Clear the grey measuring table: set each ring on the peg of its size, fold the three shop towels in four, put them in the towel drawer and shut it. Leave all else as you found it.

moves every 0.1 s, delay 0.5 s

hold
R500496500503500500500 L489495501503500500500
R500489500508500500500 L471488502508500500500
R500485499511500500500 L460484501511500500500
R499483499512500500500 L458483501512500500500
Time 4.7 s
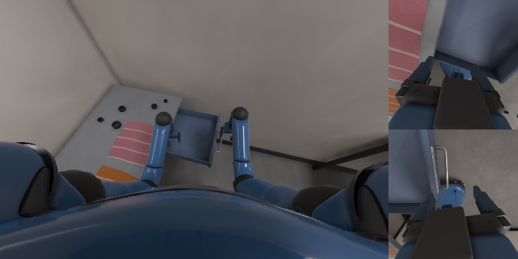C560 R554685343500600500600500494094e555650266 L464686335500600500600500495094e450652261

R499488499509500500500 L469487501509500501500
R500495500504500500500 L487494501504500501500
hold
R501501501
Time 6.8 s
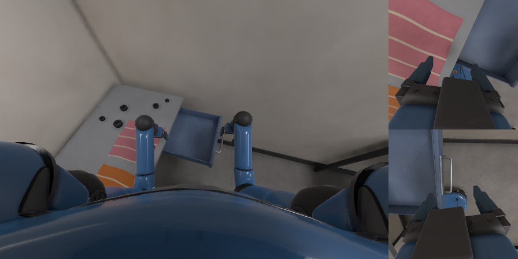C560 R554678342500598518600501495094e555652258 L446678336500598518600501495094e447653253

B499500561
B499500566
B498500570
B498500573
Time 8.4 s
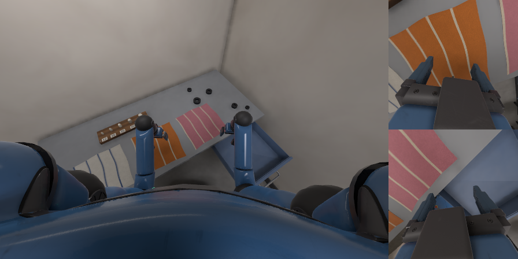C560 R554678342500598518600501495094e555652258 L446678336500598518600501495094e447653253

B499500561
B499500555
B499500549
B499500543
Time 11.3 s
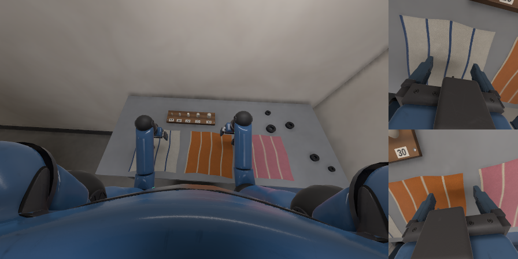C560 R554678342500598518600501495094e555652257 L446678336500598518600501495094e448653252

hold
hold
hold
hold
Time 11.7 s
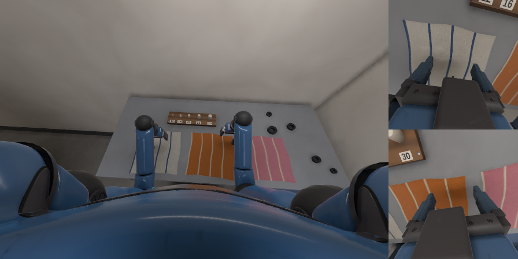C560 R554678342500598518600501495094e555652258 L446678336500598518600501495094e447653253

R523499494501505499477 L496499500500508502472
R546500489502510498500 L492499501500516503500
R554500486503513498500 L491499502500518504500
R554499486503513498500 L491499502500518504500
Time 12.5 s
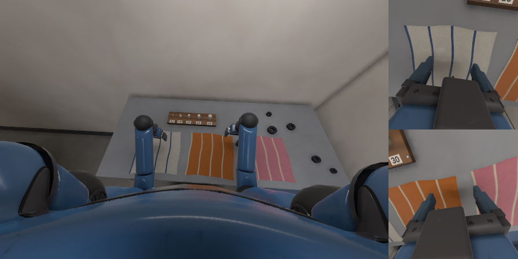C560 R564678340503598520599500487094e556652255 L444678337500598518598504483086e447653253

R554499485503513497500 L491499502500518505500
R554499486502512497500 L491499501500517505500
R554499486502512497500 L491499501500517504500
R555499487503513498500 L491500502500518504500
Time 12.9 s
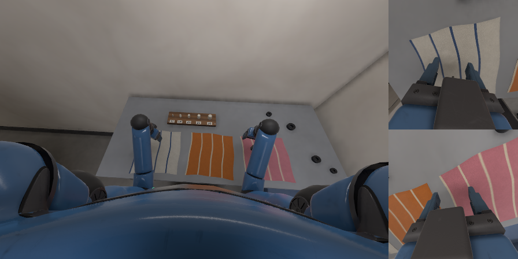C560 R588678334508597523595499469071e558653252 L440678337499598517589509456066e447653254

R554499486503513498500 L491500502500518504500
R554499486502513497500 L491499501500518504500
R554499486502513497500 L491499501499518504500
R555499486502512497500 L491499502499518504500
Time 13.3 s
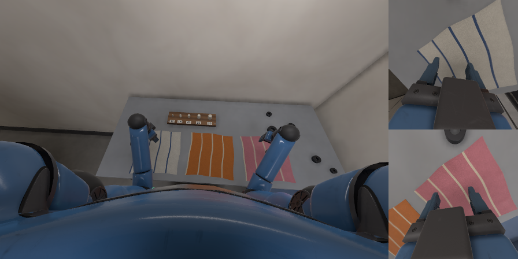C560 R611678328516596524587498451071e561652252 L436678338497598518573514433066e447653255

R555499486503512497500 L491499502500518504500
R554499486503513497500 L490499502500518504500
R554502485502513498500 L491499502500518505500
R554507485502512498500 L491499502500518505500
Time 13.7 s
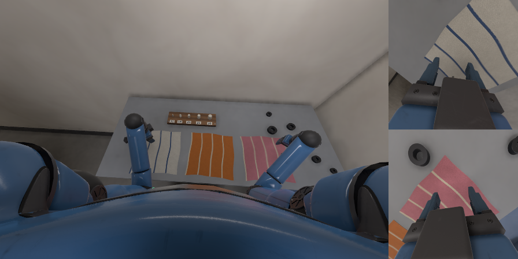C560 R635678322523594524576498435071e568651256 L432678339497598519551518416066e446653256

R553512486503512497500 L491500501500518504500
R548514488502511497500 L492500501500516503500
R529508492501507498500 L495499501500510502500
R510502497
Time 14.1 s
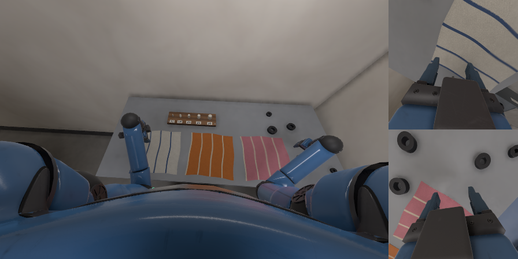C560 R659678316530593523563499422071e578649259 L428677339496598519524519405066e445653257

hold
hold
hold
hold
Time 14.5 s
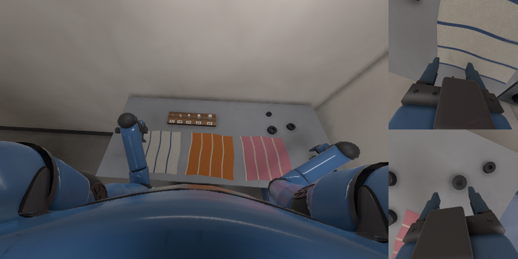C560 R681683310536591520548500412071e590644261 L424677340495598520497520402066e445653258

hold
hold
hold
R500499501
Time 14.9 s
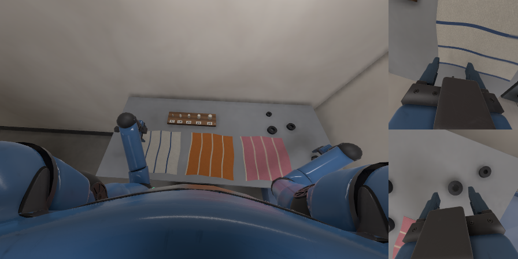C560 R684684309538591520546500411071e591644262 L424677340495598520494520402066e445653258

L500500500
hold
hold
R508511502 L500500500
R514522503500500500488
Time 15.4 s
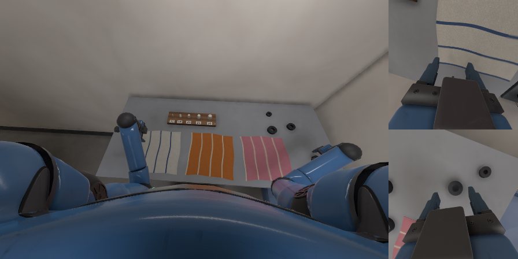C560 R683684309538591520546500411071e591644262 L424677340495598520494520402066e445653258

R512522503
R506516502
R502512500
R500509499 L499500500
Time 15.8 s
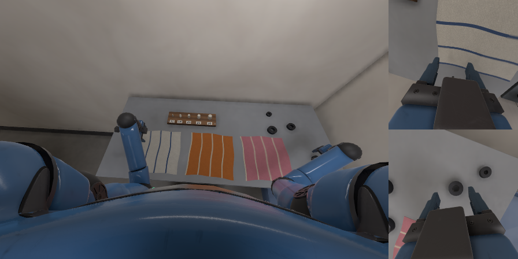C560 R684684310538590520546500411071e591643262 L424677340495598520494520402066e445653258

R500505499
hold
R500500500
R500500500500500500460
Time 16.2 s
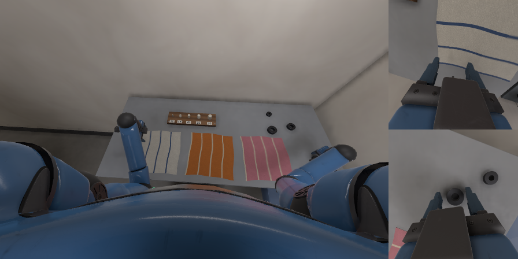C560 R688693311538591520546500411059e595641263 L424677340495598520494520402066e445653258

R499500500500500500460
R499499500500500500460
R500499500500500500460
R500500500500500500490
R500499500500500500490
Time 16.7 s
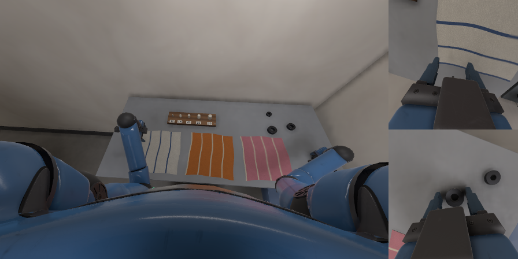C560 R688695311538591520546500411059e595641263 L424677341495598520494520402066e445653258

R500499500500500500490
hold
hold
hold
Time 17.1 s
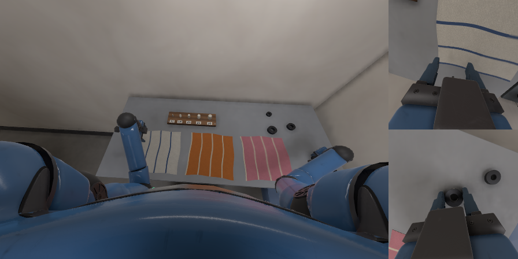C560 R688695311538591520546500411044e595641263 L424677341495598520494520402066e445653258

hold
R496477501
R490458503500499500500
R475463510500495500500
R459478517500490500500
R447490521500487500500
R441497524500487500500
R439499525500486501500
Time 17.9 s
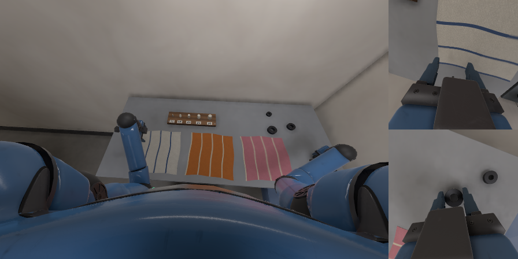C560 R687688311538590520547500412044e594642263 L423677340495598520494520402066e444653258

R438499525500486501500
R438500525500486500500
R437500524501486500500
R437499524501486501500
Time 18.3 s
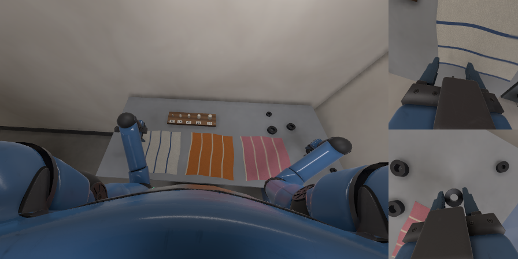C560 R668680318535590525559500419044e585646262 L424677341495598520494520402066e445653258

R437499525500486501500
R437500525500486500500
R437500524500486500500
R437499524500486501500
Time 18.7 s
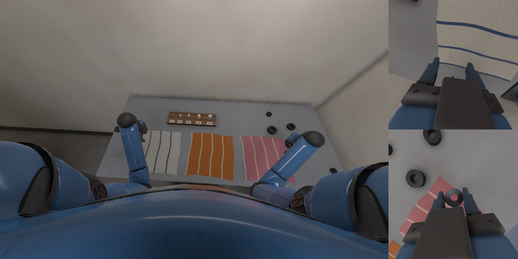C560 R641680329529591531575499433044e571650258 L424677341495598520494520402066e445653258

R437499524500485501500
R437500524501485501500
R437500524501486500500
R437499524500486500500
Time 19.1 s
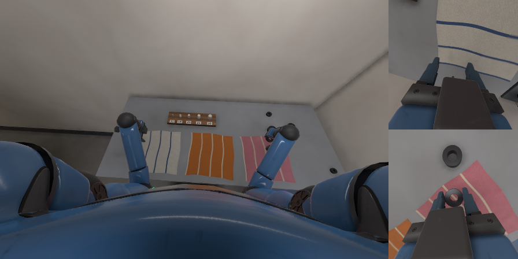C560 R614680340522591536587499450044e562652254 L424677341495598520494520402066e445653258

R437498524500486501500
R437499524500486501500
R437499524501486501500
R437499524501486501500
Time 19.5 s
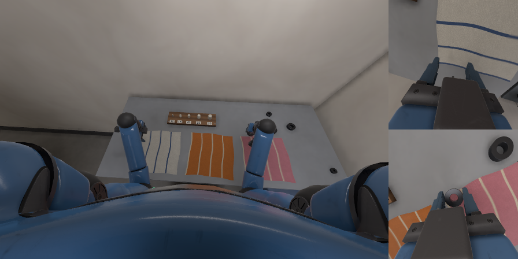C560 R587680350513591540595500470044e558652254 L424677341495598520494520402066e445653258

R437499523500486500500
R437499523500486500500
R437499524500486501500
R439498523500486501500
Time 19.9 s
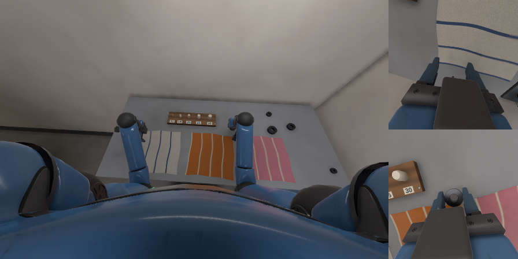C560 R559680361505591542599499490044e556652259 L424677340495598520494520402066e445653258

R442498521501487501500
R445498520501488500500
R450498518500489500500
R458498515500490501500
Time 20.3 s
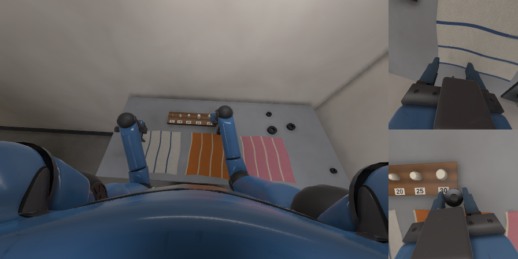C560 R532681371496591542599499510044e550649269 L424677341495598520494520402066e445653258

R465499512501492501500
R469499511501493500500
R471498510500494500500
R482498506
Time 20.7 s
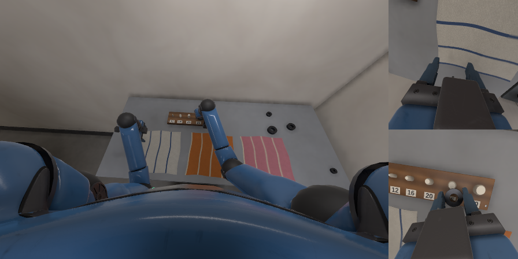C560 R507680380488591540596499529044e542644281 L424677340495598520494520402066e445653258

hold
hold
R501498499500499500500
hold
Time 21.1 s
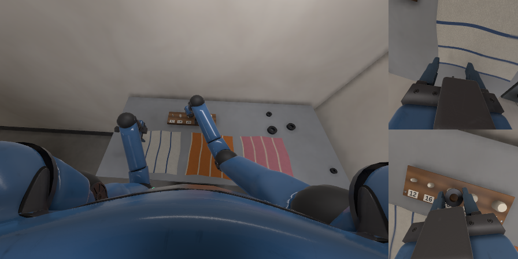C560 R492681386483591539592500540044e535638289 L424677340495598520494520402066e445653258

R500499500
hold
hold
hold
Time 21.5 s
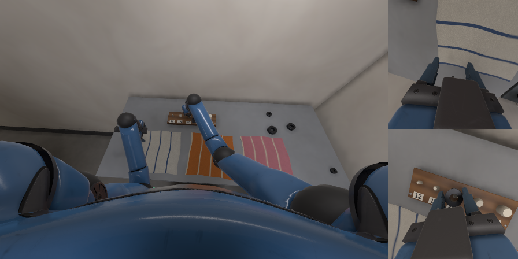C560 R489680387483591538591500541044e533636292 L424677340495598520494520402066e445653258

R501502502
R502506503
R502508502
R501508500
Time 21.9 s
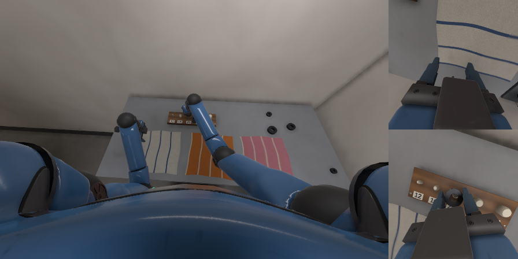C560 R489680387482591538591500542044e533635292 L424677340495598520494520402066e445653258

R500508500
R500508499
R500508499
R500510500
R500509501
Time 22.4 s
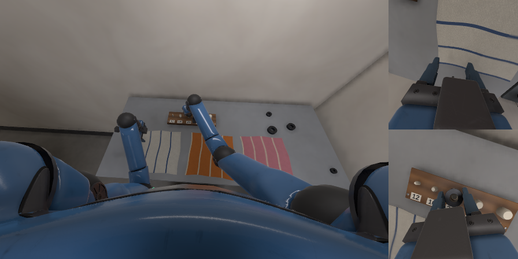C560 R490683388482591538591500542044e533635292 L424677340495598520494520402066e445653258

R500507501
R500503501
hold
hold
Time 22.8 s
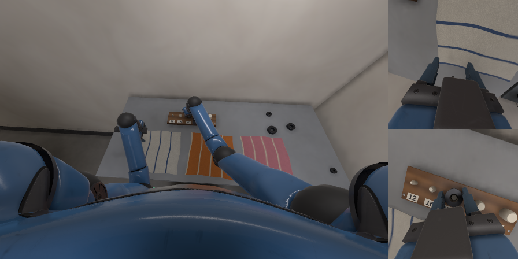C560 R490687388482591538591500542044e533635293 L424677341495598520494520402066e445653258

R500500501500500500510
R500500501500500500508
hold
hold
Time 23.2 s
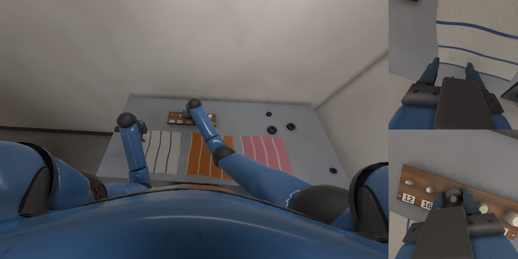C560 R490690388482591538591500542044e533635293 L424677341495598520494520402066e445653258

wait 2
R500496499
R503477498
R510461497500501500533
R527468495500504500500
R544484492500508500500
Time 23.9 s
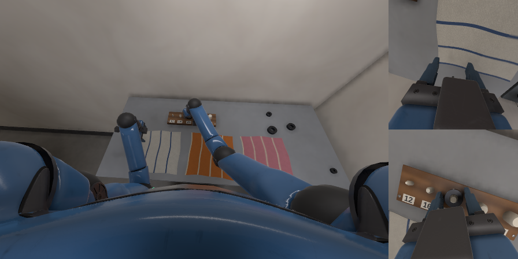C560 R490690388482591538591500542052e533635292 L424677340495598520494520402066e445653258

R553495490500509500500
R555500489500509500500
R555501489500509500500
R554501489500509500500
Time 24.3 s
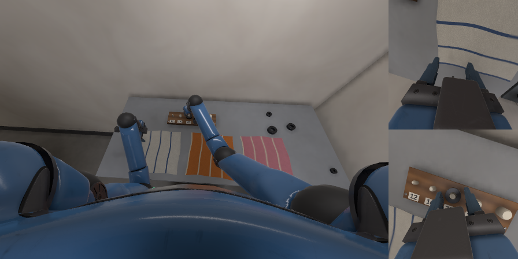C560 R492681387483591538591500541052e534636292 L424677341495598520494520402066e445653258

R553501489500509500500
R554501489500509499500
R554501490499509499500
R554501490499508500500
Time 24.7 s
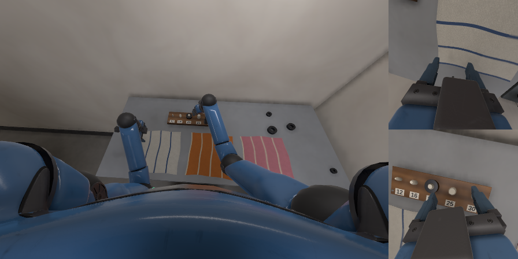C560 R513677383487590541595500530085e542642285 L424677341495598520494520402066e445653258

R554501489500508500500
R553500489500509499500
R553500489500509499500
R553500489500509500500
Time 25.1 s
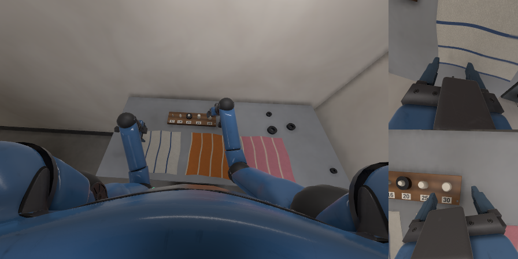C560 R537677379493590542599500517085e551646278 L424677341495598520494520402066e445653258

R554501489500509500500
R554501489500509499500
R553501489500509499500
R553501489500509500500
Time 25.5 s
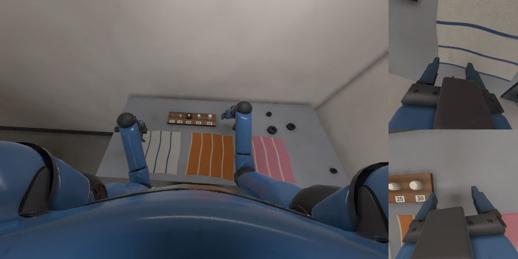C560 R561677374498591542600500504085e557648273 L424677341495598520494520402066e445653258

R554501489500509500500
R554501490500508499500
R553504490500508499500
R552508489500509499500
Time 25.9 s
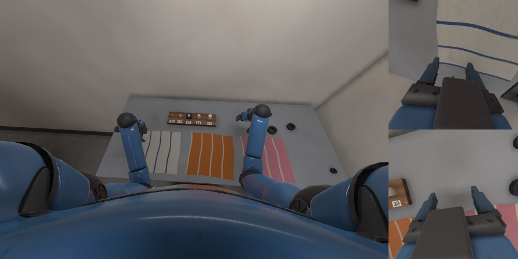C560 R585678369504591542600500490085e563648271 L424677341495598520494520402066e445653258

R552512489500509500500
R547514490500508500500
R528510494
R509503498
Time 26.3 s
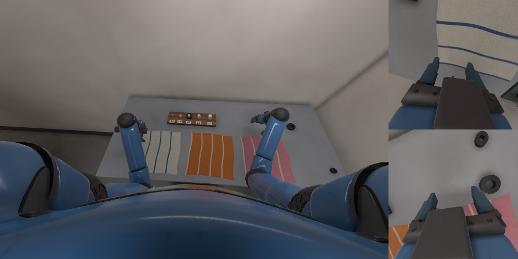C560 R609678365509590542597501478085e569647271 L424677341495598520494520402066e445653258

hold
hold
hold
hold
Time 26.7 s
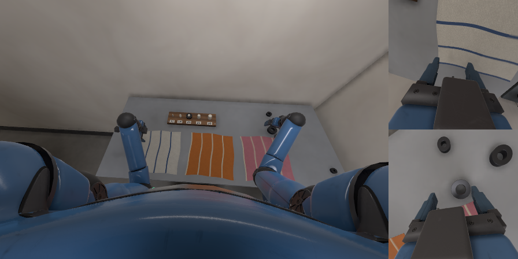C560 R631683360514591540594501466085e577645273 L424677341495598520494520402066e445653258

hold
R501512504
R502523508500500500488
R502521507
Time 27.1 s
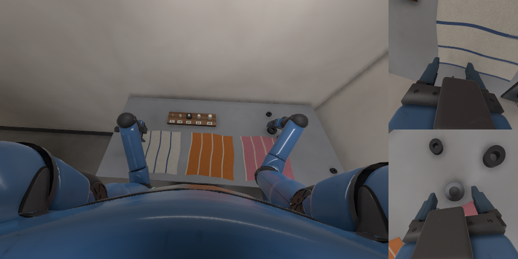C560 R634684359515590540594500465085e578645273 L424677341495598520494520402066e445653258

R502513503
R501510500
R500508500
R499505499
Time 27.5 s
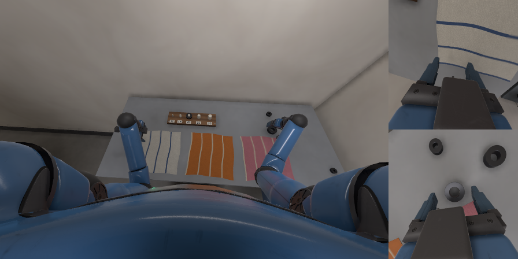C560 R634687360515590540594500465085e578645273 L424677341495598520494520402066e445653258

hold
R500500500
R500499500500500500460
R500500500500500500460
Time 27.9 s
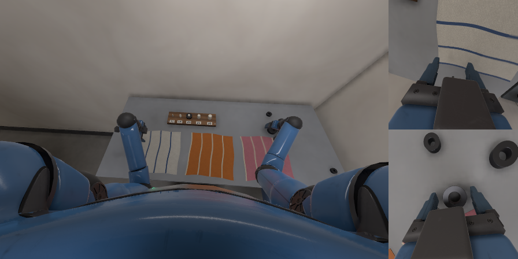C560 R634694362515590540594500465073e578644274 L424677340495598520494520402066e445653258

R500500500500500500460
R500500500500500500490
R500500500500500500490
R500500500500500500490
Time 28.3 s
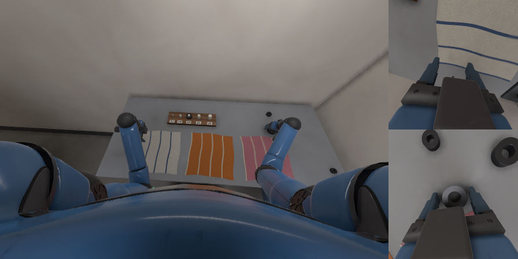C560 R634695362515590540594500465073e578644274 L424677341495598520494520402066e445653258

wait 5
R497478501
R490459502
R475461506500497500500
R458475509500493500500
R450487511500492499500
